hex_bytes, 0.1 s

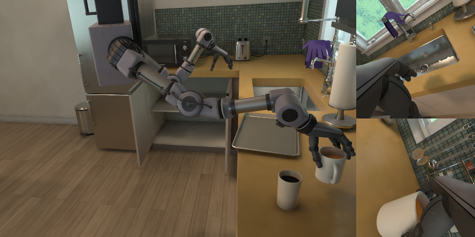R 453 497 737, 24 91 -35, 94 -12 32, 71, tips 15 6 124, 25 92 125, 5 93 125, -14 86 122, -36 86 110. L 234 403 1607, 0 100 0, -99 0 -16, 96, tips 15 12 123, 26 -105 124, 5 -106 125, -16 -106 122, -40 -102 103. Base. Camera 1528, -2 41 91, 100 6 0

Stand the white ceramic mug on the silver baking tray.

8BD8367AB7D380F7A0698800800800800800800800800800800800800800800800800800800800800800000800800800800800800800800800800800800800800800800800800
